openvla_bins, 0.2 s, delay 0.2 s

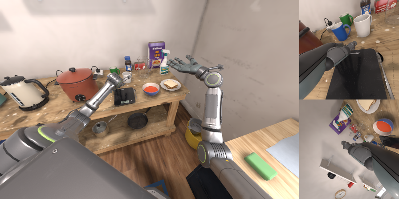R 183 -281 571, -44 -89 -9, -33 7 94, 41, tips 81 105 103, 39 158 129, 7 169 134, -25 159 128, -55 132 114. L -240 -55 896, 18 65 74, 62 51 -59, 29, tips 82 -105 103, 37 -145 136, 7 -158 142, -24 -146 137, -52 -123 119. Camera 580, 0 -74 -67

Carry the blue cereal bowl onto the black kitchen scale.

128 128 128 128 128 128 93 128 128 128 128 128 128 128 128 128 128 128 128 128 128 128 133 130 126 128 128 128 55 128 128 128 128 128 128 128 128 128 128 128 128 128 128 128
